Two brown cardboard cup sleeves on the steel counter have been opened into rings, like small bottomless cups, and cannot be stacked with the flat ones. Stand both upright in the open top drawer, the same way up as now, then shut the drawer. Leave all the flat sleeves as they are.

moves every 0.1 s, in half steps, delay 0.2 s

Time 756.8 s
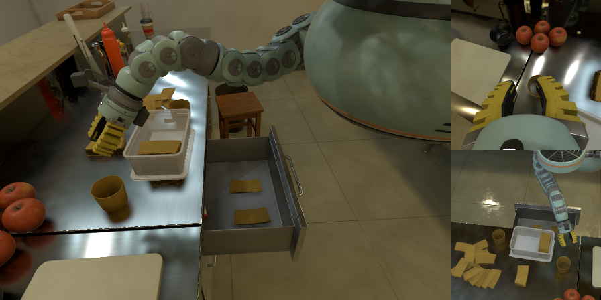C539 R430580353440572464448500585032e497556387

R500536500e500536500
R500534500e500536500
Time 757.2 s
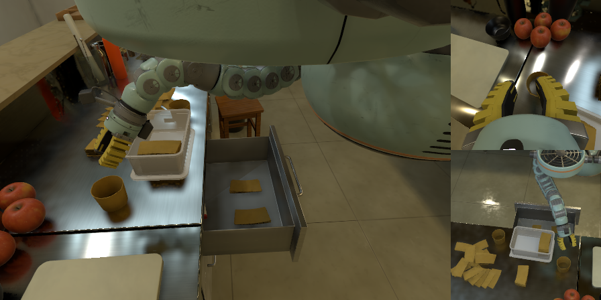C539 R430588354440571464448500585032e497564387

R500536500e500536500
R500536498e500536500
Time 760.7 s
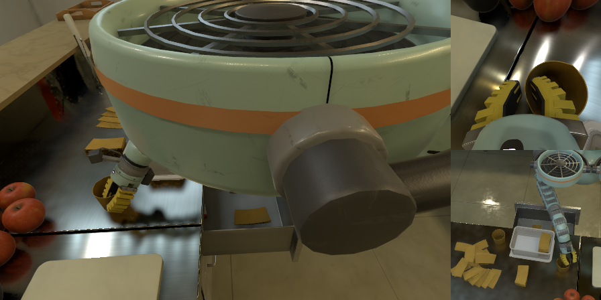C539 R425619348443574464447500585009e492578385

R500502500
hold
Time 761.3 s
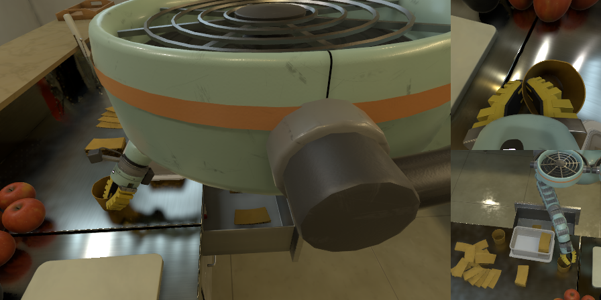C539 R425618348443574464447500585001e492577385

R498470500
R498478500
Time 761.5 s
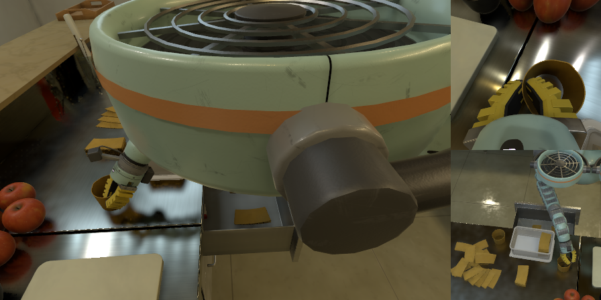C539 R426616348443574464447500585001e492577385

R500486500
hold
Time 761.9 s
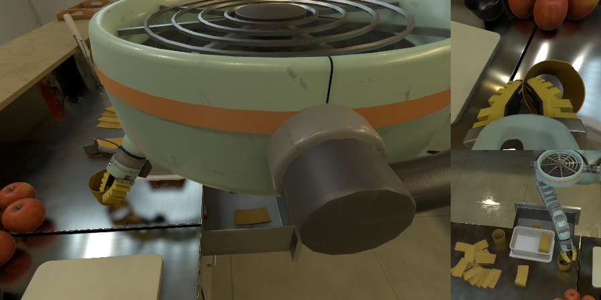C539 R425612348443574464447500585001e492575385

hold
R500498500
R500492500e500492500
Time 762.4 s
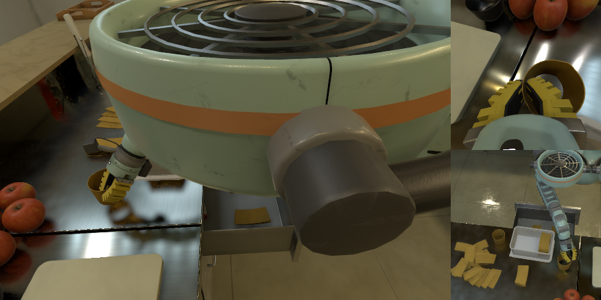C539 R425611348443574464447500585000e492575385

R500452500e500454500
R500442500e498448500
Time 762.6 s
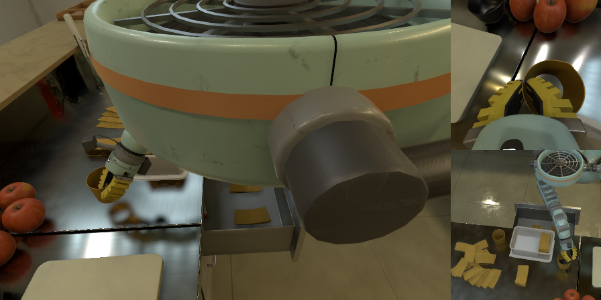C539 R425607348443574464447500585000e492571385

R498442500e498448500
R500454500e498456500
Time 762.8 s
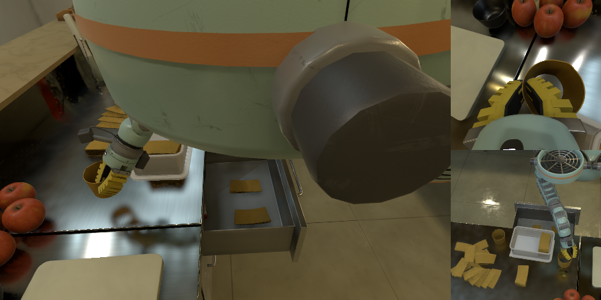C539 R425602348443574464447500585000e492566385

R500462500e500458500
R500460500e500456500
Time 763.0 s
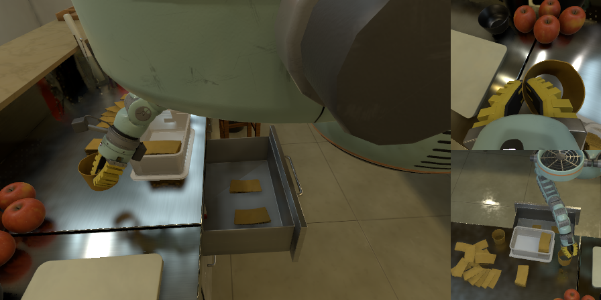C539 R425596348443574464447500585000e492561385

R500458500e500456500
R500456498e500456500
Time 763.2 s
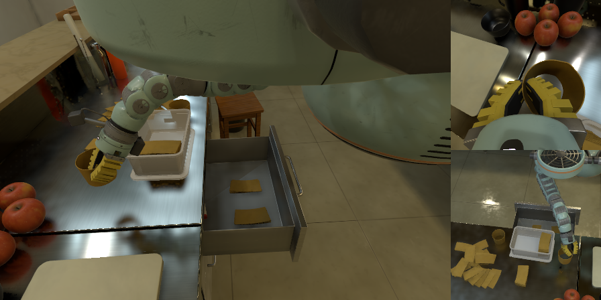C539 R425592348443574464447500585000e492556385

R500462500e500462500
R500464502e500464500
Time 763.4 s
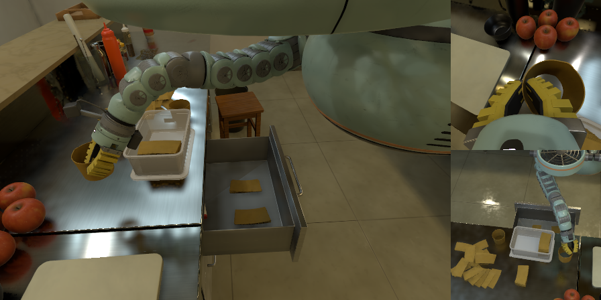C539 R425588348443574464447500585000e492552385

R502468500e502464500
R500474498e502466500
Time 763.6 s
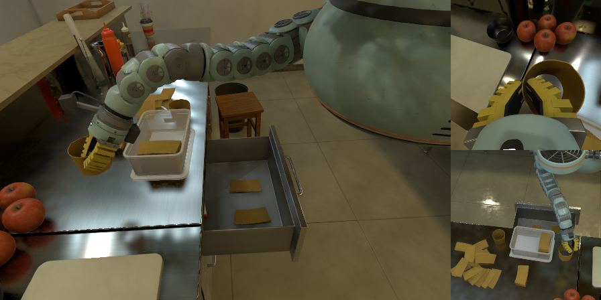C539 R425584348443574464447500585000e492548385

R500488500
hold
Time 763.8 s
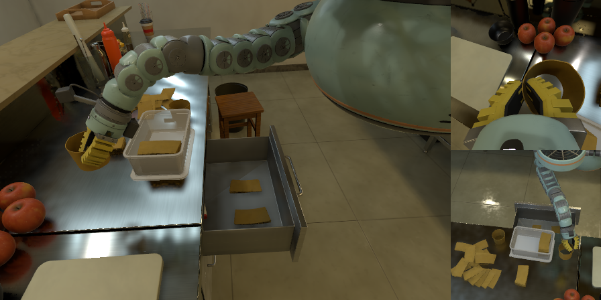C539 R425581348443574464447500585000e492544385

hold
hold
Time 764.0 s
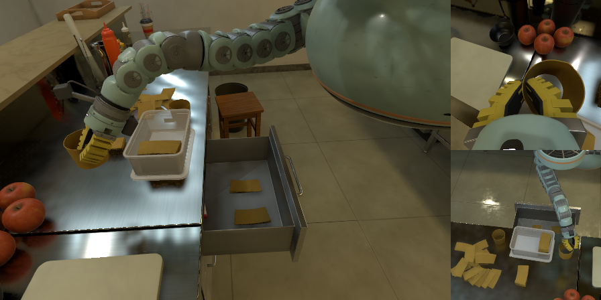C539 R425581348443574464447500585000e492544385

hold
R517498498500498500500
R538500495
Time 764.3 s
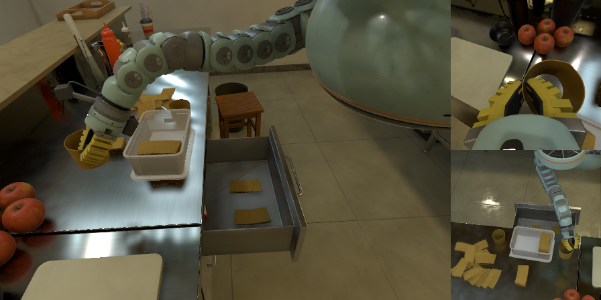C539 R425581348443574464447500585000e492544385

R563504497500498500500
R575508498502498500500e573548472
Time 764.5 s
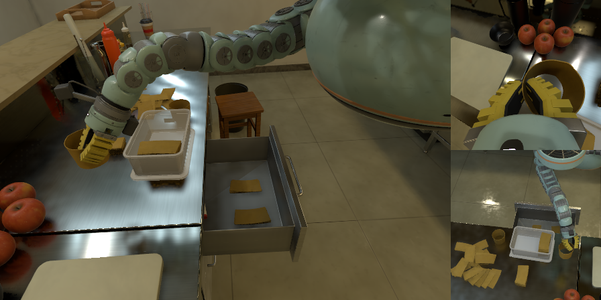C539 R427580348443574464446500584000e495549384

R584512502502498499500e586532468
R586510502500496500500e592520461
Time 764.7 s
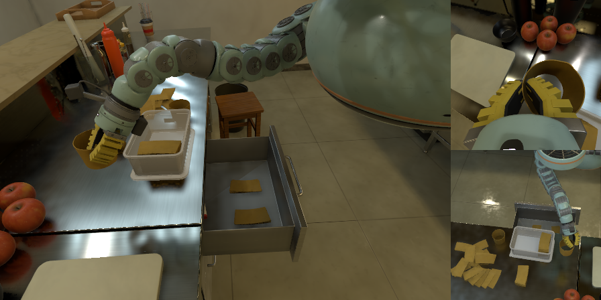C539 R434581348443574463446500584000e502555382

R589516505
R590522510502498499500
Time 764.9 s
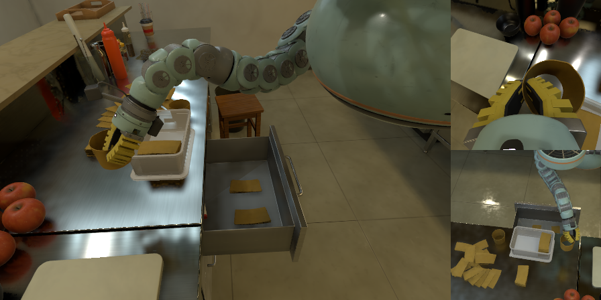C539 R443581348443574463445500583000e512557378

R592526512
R595534515502498499500e594524469
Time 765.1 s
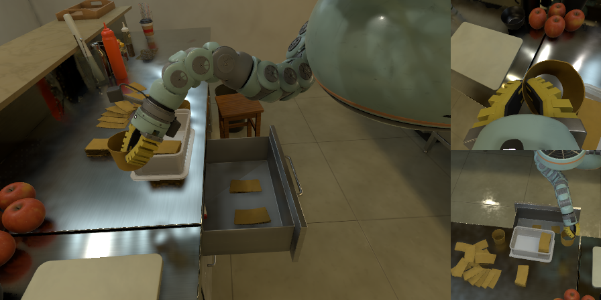C539 R452583348444573462444501583000e522559372

R601544518502498499500e594540486
R601552525502496499500e594550502
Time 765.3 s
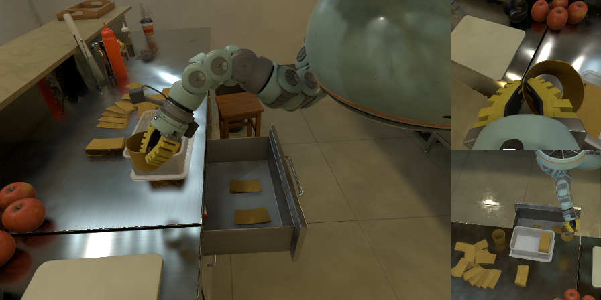C539 R461586350444574462444500583000e532561369

R599560526e596550513
R589566530502496500500
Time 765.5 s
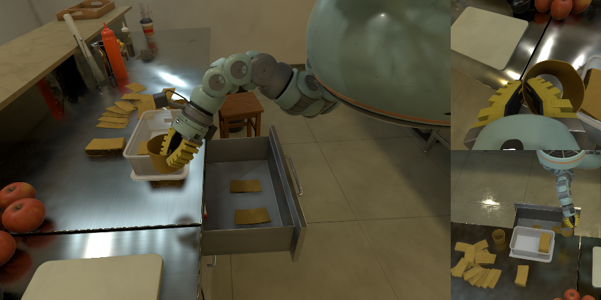C539 R472591352445574462443500582000e541566369

R580572534502496500500
R571582538500496500500
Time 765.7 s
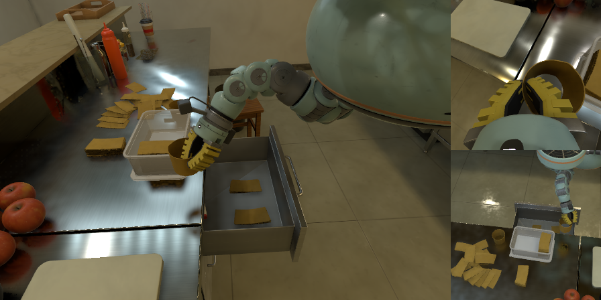C539 R481597355446574461442501582000e551571371

R560588541500496500500
R546596546
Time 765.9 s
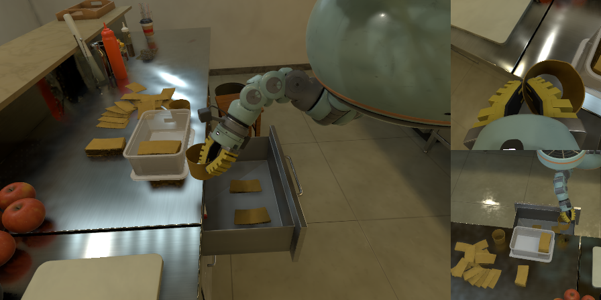C539 R489605359446574461441500581000e559575375

R536600548502498500500e534550539
R523600549e520556538
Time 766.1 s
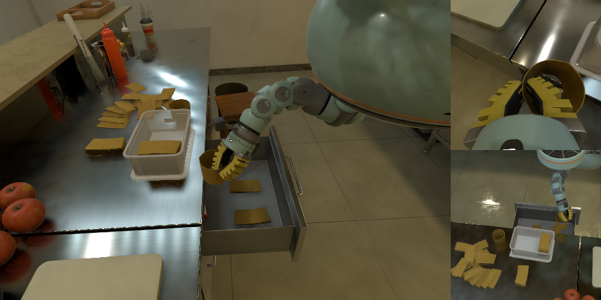C539 R495614363447574460440500580000e564579378

R515604547500498500500e507562539
R503604548e493564544
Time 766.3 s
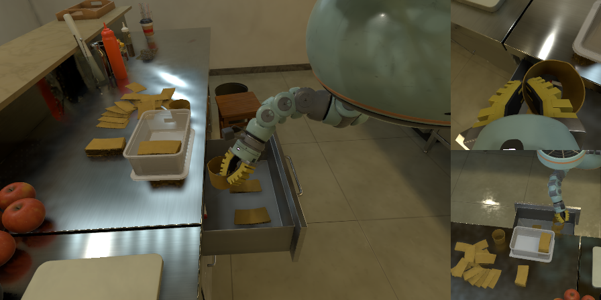C539 R498625368447574460440500580000e567584382

R494604550500498498500e481560545
R486598548
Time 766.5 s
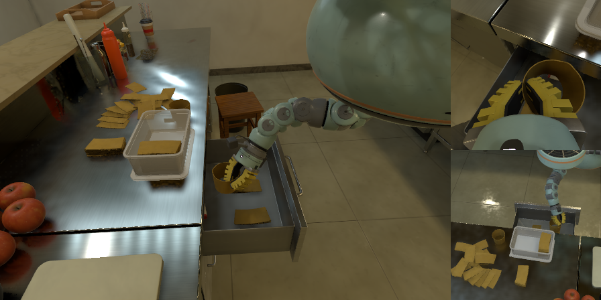C539 R499635373446574459439500579000e567591387

R479592544500500500500
R478586540
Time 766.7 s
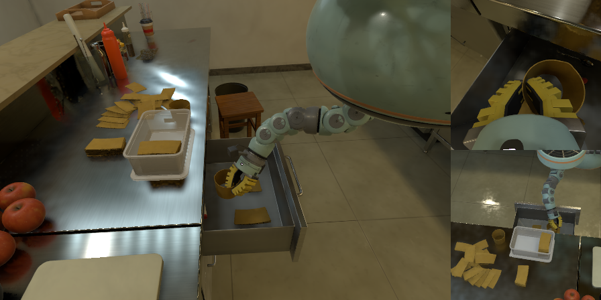C539 R498646377447574459439500579000e564597391

R477576536
R479562528
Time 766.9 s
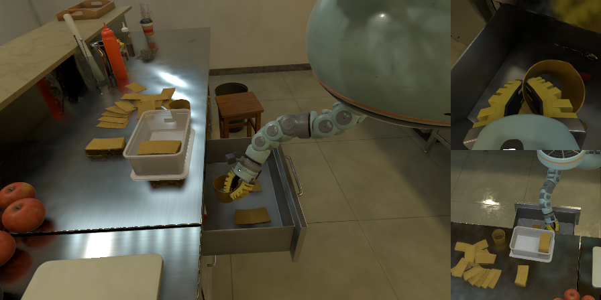C539 R496656381447574458439501579000e560601397

R483546519
R487532511
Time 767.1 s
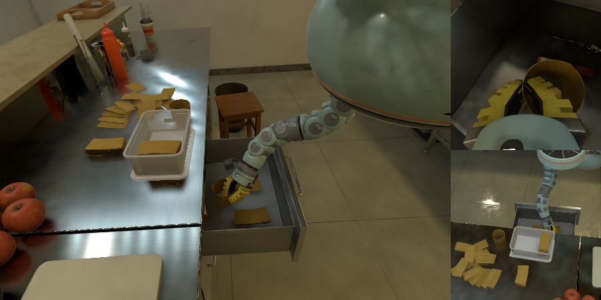C539 R494664385447574458439500579000e556604402

R495524505500500498500
R497516503502500499524
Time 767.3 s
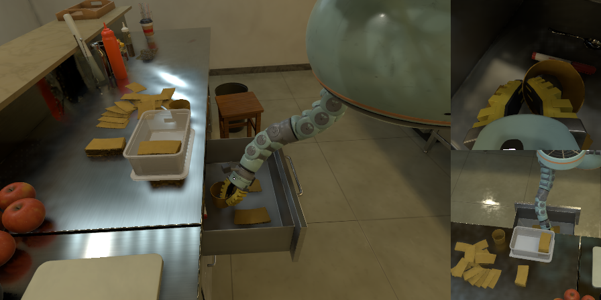C539 R493668386447574458439500579000e553605404

R500508502
hold
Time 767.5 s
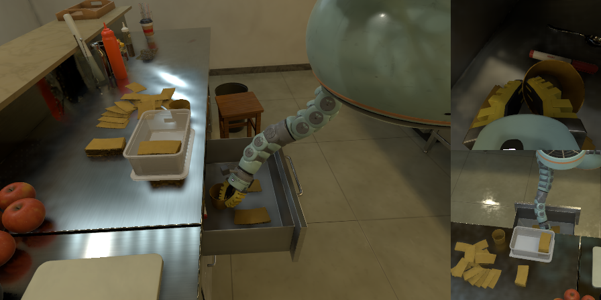C539 R492670387447574458439501579001e551605405

R501504502500500500500
hold
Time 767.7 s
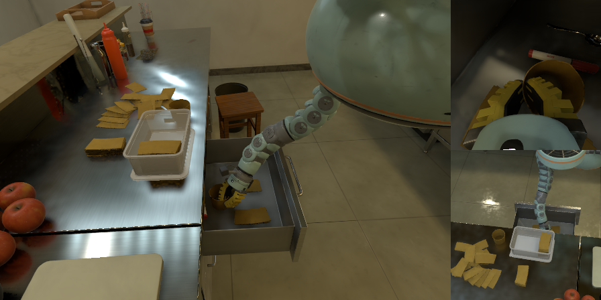C539 R492670386447574459439500579001e551605405

hold
hold
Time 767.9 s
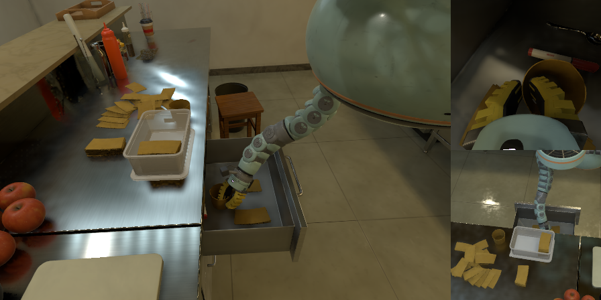C539 R492671387447574459439500579022e551605405

hold
hold
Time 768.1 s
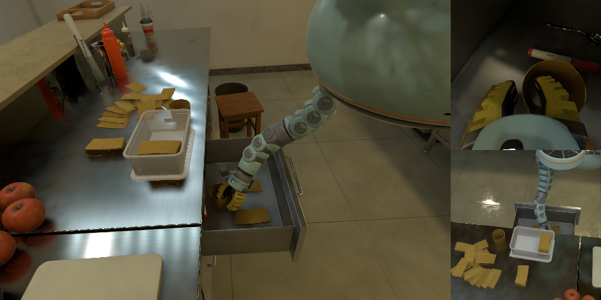C539 R492671387447574459439500579032e551605405

hold
R500484498500502502500
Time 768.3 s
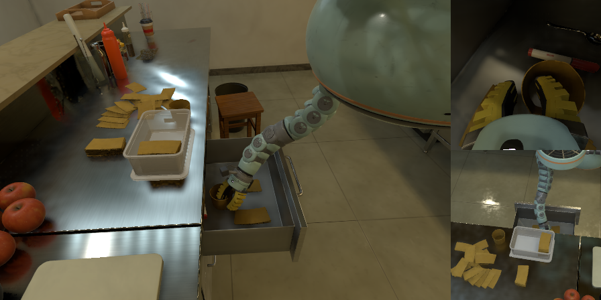C539 R492671387447574459439500579032e551605405

R500466500
R503448505500506502500e532490487
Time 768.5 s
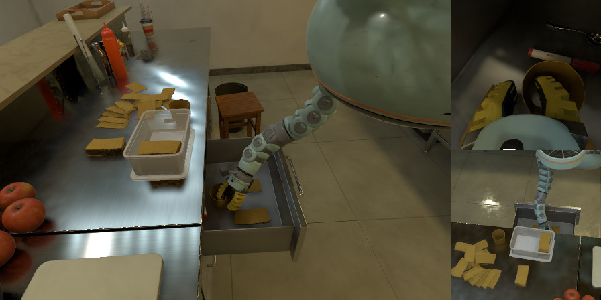C539 R492671387447574459439500579032e552605405

R501436515500508502500
R503426532498510501500
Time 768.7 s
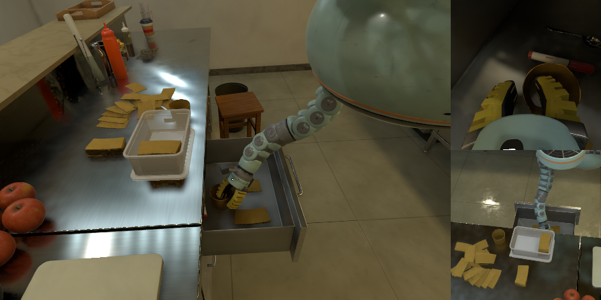C539 R492666387446574460440500580032e555604403

R500418549498512501500
R497416563500512502500
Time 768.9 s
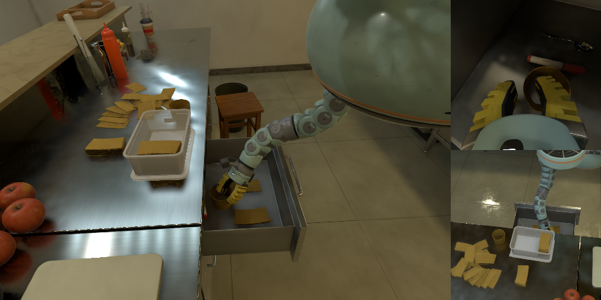C539 R493659389444574461443500582032e558602402

R493420572500510500500e503482521
R491426578500510500500e492486533
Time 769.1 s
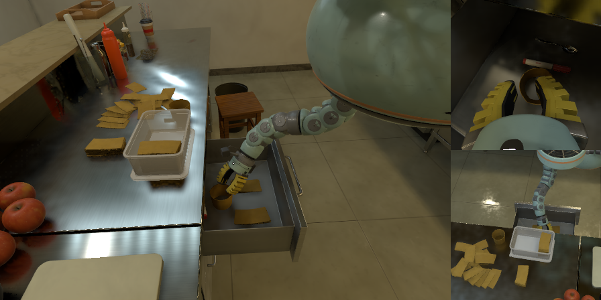C539 R493651395442573464447500585032e560599402

R488428583500510500500e482484539
R483432584500510498500e471484542
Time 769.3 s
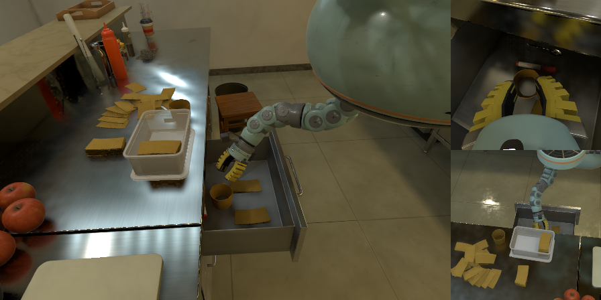C539 R492643403441573466450500586032e560598405

R479436585500510498500
R472438588500510498500
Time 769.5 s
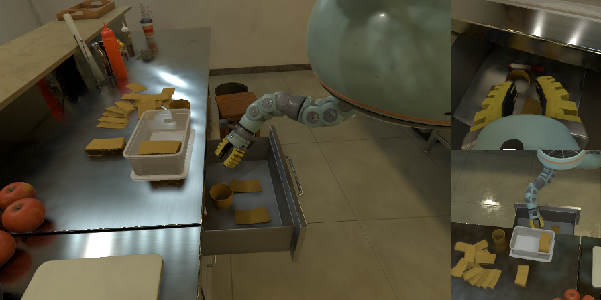C539 R491636411440573469453499588032e558596409

R468440589500508498500
R463442586501508496500
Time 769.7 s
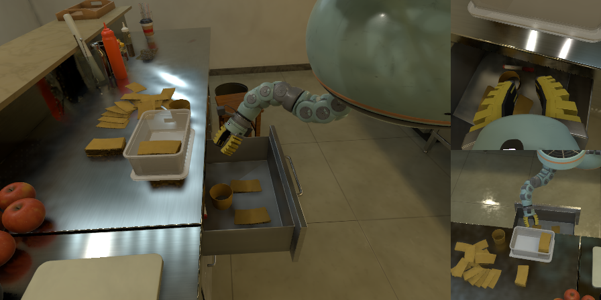C539 R489629420439574471456500590032e553594414

R457444584501508496500
R449446580501508496500
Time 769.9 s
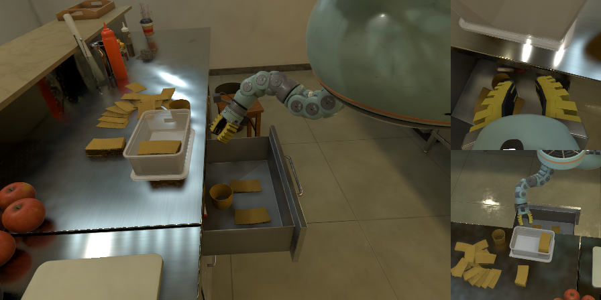C539 R486625427439574472458500591032e550593417

R442448576501508496500e439462572
R437450565500508498500e441460564
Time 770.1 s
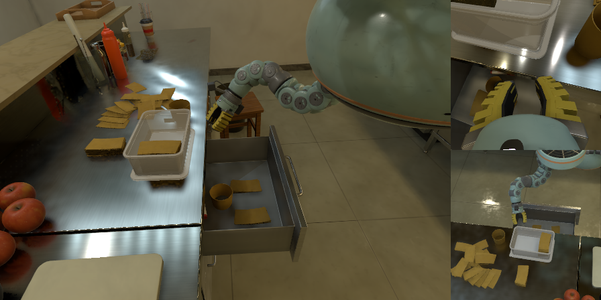C539 R481618437439575475461500592032e541589427

R438456551500508500500e446462551
R447464532502506500500
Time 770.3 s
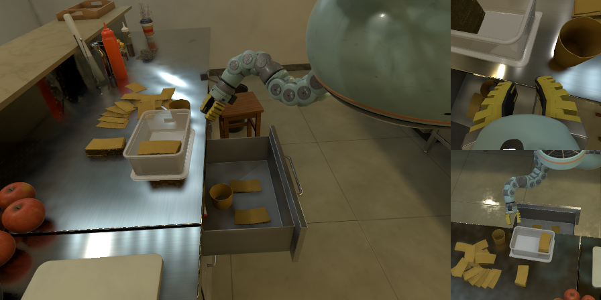C539 R474612445440576476464500593032e534584434

R461476517
R475484508500502500500
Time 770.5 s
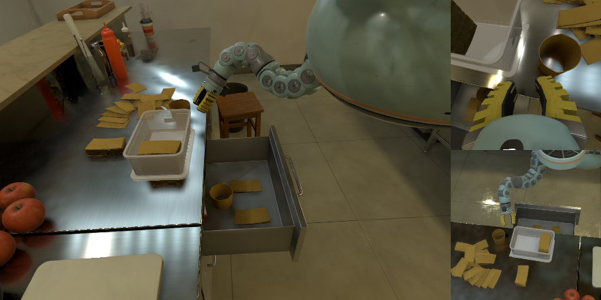C539 R468608450439576477466501594032e529581438

R485490503
R493496502
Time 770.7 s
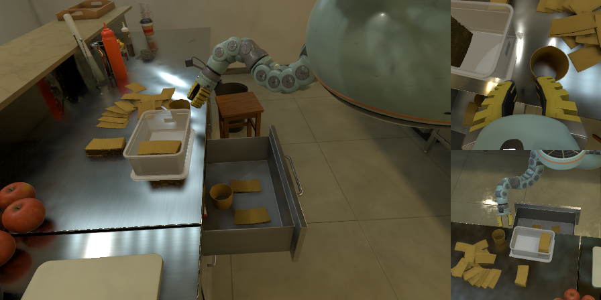C539 R464606451439576479467500594032e527579439

R498500500
hold
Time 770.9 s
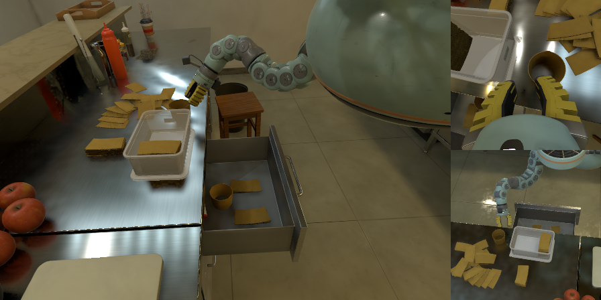C539 R463605451439576478467500594032e526578440

hold
R486510497
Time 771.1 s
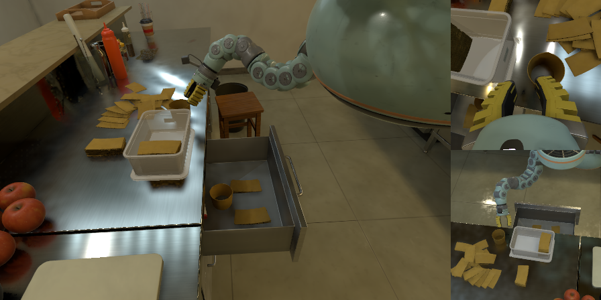C539 R463605452439576479467500594032e526578440

R471522493500502500500
R461534491
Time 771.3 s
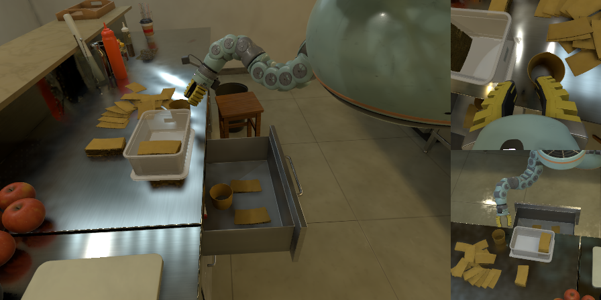C539 R462606451439576479467500594032e526578440

R463544491
R470544495502502500500
